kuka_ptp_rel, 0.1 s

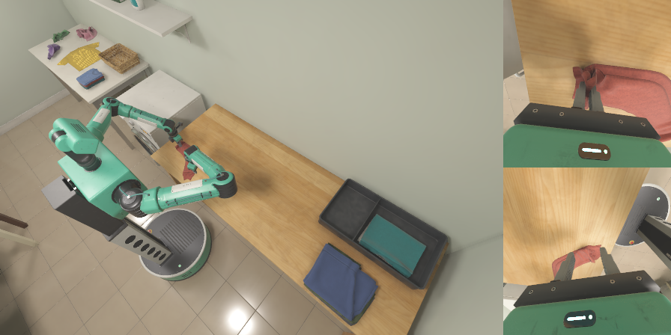R joints 93 41 -112 124 -98 60 -27, 445 -107 159, 0 21 -98, -94 -35 -7, 49. L joints 75 48 -108 101 75 -62 58, 534 260 16, -1 -3 -100, 0 -100 3, 8. Torso joints 712. Base. Camera 143 -981 1415, 35 41 -84, 66 -75 -8

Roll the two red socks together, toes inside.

L: GRIP(7.2)
